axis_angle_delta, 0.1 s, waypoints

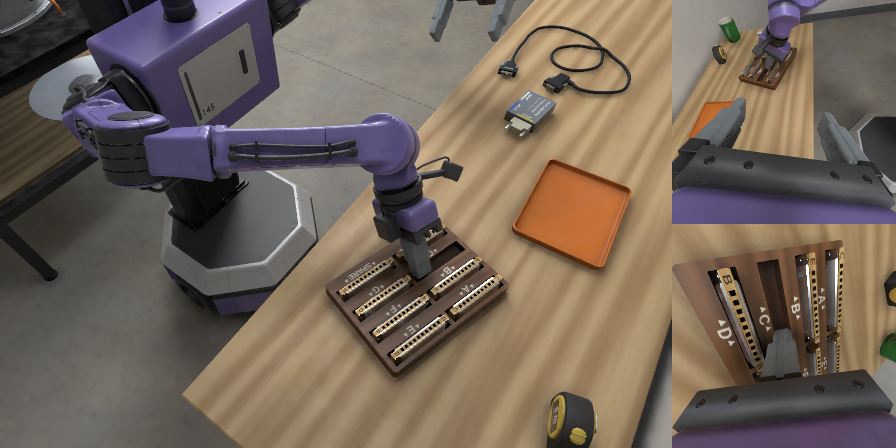R 691 -147 29, 45 -15 -88, 83 -28 48, 0. L 561 186 218, 18 -84 -51, -95 -1 -31, 94. Camera 817 -511 638, -37 47 -80, 81 59 -3

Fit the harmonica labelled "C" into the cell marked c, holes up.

right position: -4.2 -0.1 0.0; rotation: 0.02 0.11 0.99 4.5; gripper: 0.0
left position: 0.0 0.0 0.0; rotation: 0.61 -0.52 0.60 0.1
